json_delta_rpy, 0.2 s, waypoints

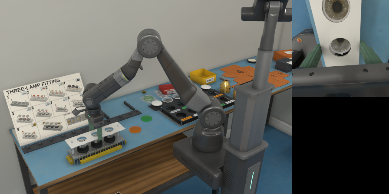R 404 424 105, 0 0 -100, 100 0 0, 79. Base. Camera -808 946 975, 74 -50 -46, -56 -83 -1

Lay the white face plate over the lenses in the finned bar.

{"arm": {"position": {"x": -0.6, "y": -0.1, "z": -7.5}, "rotation": {"roll": 0.1, "pitch": -0.3, "yaw": 0.0}, "grip": 0.63}, "base": {"forward": -0.1, "left": -0.1, "turn_left": 0.0}}
